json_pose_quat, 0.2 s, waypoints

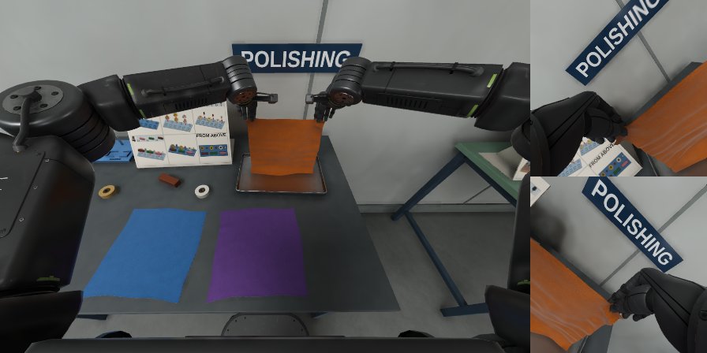R 651 -173 266, 18 -1 -98, 98 -4 18, 0, tips 12 37 105, 21 41 105, 2 40 106, -10 38 102, -24 40 92. L 660 40 265, 17 0 -98, -98 4 -17, 0, tips 12 -36 105, 17 -45 106, 3 -41 106, -11 -38 102, -24 -40 91. Base. Head 0 48. Camera 134 -1 565, 67 0 -75, 0 -100 0
{"right": {"position": [0.651, -0.173, 0.266], "rotation": [0.063, 0.719, 0.689, 0.062], "gripper": 0.000, "thumb": [0.012, 0.037, 0.105], "index": [0.021, 0.041, 0.105], "middle": [0.002, 0.040, 0.106], "ring": [-0.010, 0.038, 0.102], "little": [-0.024, 0.040, 0.092]}, "left": {"position": [0.660, 0.040, 0.265], "rotation": [0.061, -0.691, 0.718, -0.062], "gripper": 0.000, "thumb": [0.012, -0.036, 0.105], "index": [0.017, -0.045, 0.106], "middle": [0.003, -0.041, 0.106], "ring": [-0.011, -0.038, 0.102], "little": [-0.024, -0.040, 0.091]}, "base": [0.000, 0.000, 0.000], "head": [-0.001, 0.838]}

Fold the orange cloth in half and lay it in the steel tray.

{"right": {"position": [0.651, -0.173, 0.286], "thumb": [0.014, 0.052, 0.099], "index": [0.017, 0.032, 0.102], "middle": [0.004, 0.035, 0.104], "ring": [-0.010, 0.039, 0.102], "little": [-0.023, 0.040, 0.092]}, "left": {"position": [0.660, 0.040, 0.286], "thumb": [0.014, -0.053, 0.099], "index": [0.017, -0.033, 0.102], "middle": [0.004, -0.037, 0.103], "little": [-0.023, -0.040, 0.091]}}
